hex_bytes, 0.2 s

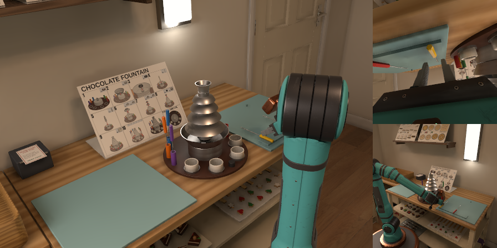R 285 670 1162, -51 62 60, -76 0 -65, 31. Camera 729, -3 47 88, 100 5 0

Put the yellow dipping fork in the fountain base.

8027F7804800800800B6B
